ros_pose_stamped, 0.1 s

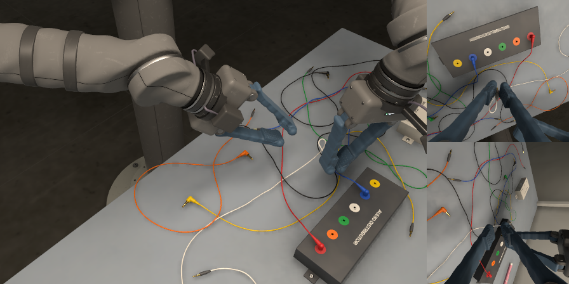R 543 107 110, 14 77 -63, 6 62 78, 14. L 618 167 88, -8 -23 -97, -4 -97 23, 6. Camera 923 -159 594, -62 23 -75, 36 93 0
right_pose: {position: {x: 0.5426, y: 0.1067, z: 0.1103}, orientation: {x: 0.058, y: 0.900, z: 0.430, w: 0.048}}
right_gripper: {position: 0.0139}
left_pose: {position: {x: 0.6181, y: 0.1666, z: 0.0884}, orientation: {x: 0.992, y: -0.022, z: -0.038, w: 0.114}}
left_gripper: {position: 0.0059}

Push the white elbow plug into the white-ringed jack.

right_pose: {position: {x: 0.5699, y: 0.1293, z: 0.1214}, orientation: {x: 0.016, y: 0.881, z: 0.474, w: 0.008}}
left_pose: {position: {x: 0.6594, y: 0.1770, z: 0.0877}, orientation: {x: 0.999, y: 0.034, z: 0.001, w: 0.012}}
left_gripper: {position: 0.0000}
